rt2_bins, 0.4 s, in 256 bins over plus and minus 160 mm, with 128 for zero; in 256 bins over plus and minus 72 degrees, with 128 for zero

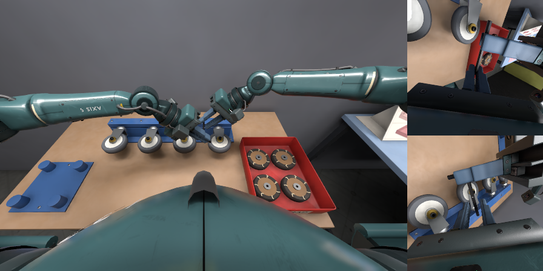R 449 -5 212, 0 71 -71, 1 71 71, 24. L 388 -5 202, -1 -71 -70, 0 -70 71, 5. Base. Head 0 50. Camera 106 0 550, 64 0 -77, 0 -100 0

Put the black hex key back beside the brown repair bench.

0 128 128 128 128 128 128 255 128 128 128 128 128 128 255 128 128 128 128 128
